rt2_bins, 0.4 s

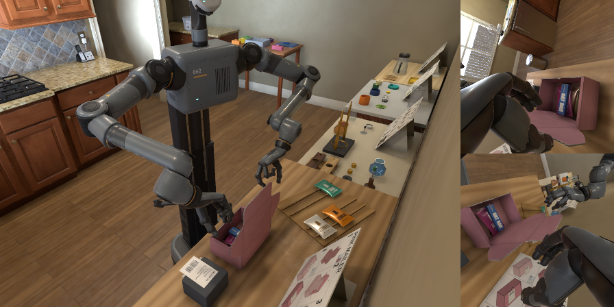R 588 -275 314, 50 18 -85, -42 90 -6, 48, tips 17 14 124, 26 78 125, 6 79 124, -13 41 67. L 452 48 243, 41 -14 -90, 33 94 0, 49, tips 17 -14 124, 27 -80 125, 6 -80 125, -13 -40 67. Base. Camera 1124 -607 971, -69 48 -54, 58 82 -2

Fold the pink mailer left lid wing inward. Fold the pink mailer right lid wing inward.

0 125 137 108 125 139 183 122 128 128 128 128 129 128 128 129 128 128 128 128 141 145 123 129 131 93 122 128 128 128 128 128 128 128 128 128 128 128 128 128 128 128
